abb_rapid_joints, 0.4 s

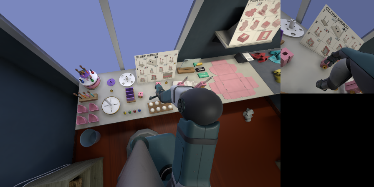R joints -79 47 115 -23 3, 152 540 145, -2 7 -100, 23 97 6, 56, tips 15 11 125, 24 82 126, 6 83 126. Torso joints 766. Base. Head 80 67. Camera -50 231 913, 7 38 -92, 99 -17 0
MoveAbsJ [-78.6,47.4,114.5,-22.5,2.7], vmax, fine, tool0;
g_MoveTo 56.1;
Set_thumb [14.9,11.4,124.5];
Set_index [23.9,82.2,125.5];
Set_middle [6.1,82.8,125.5];
Set_torso [765.9];
Set_base [0.0,0.0,0.0];
Set_head [80.1,67.0];

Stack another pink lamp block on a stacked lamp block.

MoveAbsJ [-87.9,51.3,108.5,-19.2,15.7], vmax, fine, tool0;
Set_thumb [14.9,10.9,124.5];
Set_index [23.9,82.6,125.5];
Set_middle [6.0,82.8,125.5];
Set_base [0.1,0.0,0.0];
Set_head [80.0,67.0];
